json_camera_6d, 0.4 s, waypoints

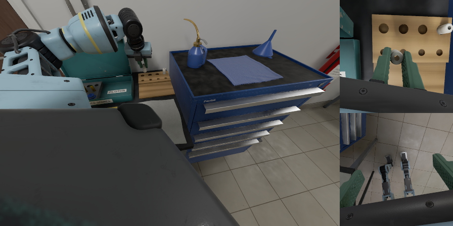R 368 2 63, 1 65 76, 58 61 -53, 110. L -139 -255 604, 1 30 95, 100 0 -1, 19. Base. Head 54 49. Camera 394, 0 -66 -75
{"right": {"position": [0.368, 0.002, 0.063], "rotation": [0.813, -0.445, 0.375, 0.582, 0.614, -0.533], "gripper": 0.110}, "left": {"position": [-0.139, -0.255, 0.604], "rotation": [0.007, -0.953, 0.303, 1.000, 0.004, -0.011], "gripper": 0.019}, "base": [0.000, 0.000, 0.000], "head": [0.950, 0.852]}

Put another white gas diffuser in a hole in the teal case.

{"right": {"position": [0.368, 0.002, 0.063], "rotation": [0.813, -0.446, 0.374, 0.582, 0.614, -0.534], "gripper": 0.110}, "left": {"position": [-0.295, -0.217, 0.575], "rotation": [-0.131, -0.943, 0.306, 0.990, -0.110, 0.086], "gripper": 0.015}, "base": [0.000, 0.000, 0.000], "head": [0.950, 0.851]}
